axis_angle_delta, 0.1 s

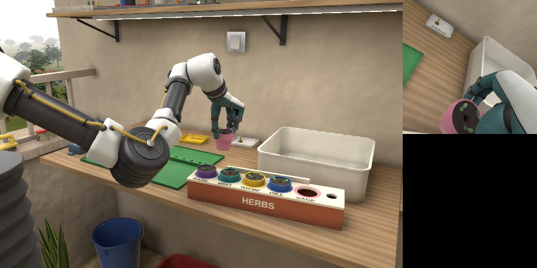R 499 -523 184, 0 0 -100, 91 -41 0, 52, tips 15 10 124, 24 77 125, 6 78 125, -10 43 56, -22 42 51. Base. Camera -395 -735 479, 90 29 -31, 30 -95 -1

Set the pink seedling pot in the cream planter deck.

position: -2.0 -5.5 -0.3; rotation: 0.01 0.00 -1.00 10.0; gripper: 3.7; thumb: 0.0 0.9 0.0; index: -0.1 -0.5 -0.1; middle: 0.0 -0.5 -0.1; ring: 0.0 0.0 0.0; little: 0.1 -0.1 0.1
base: 0.0 0.0 0.0
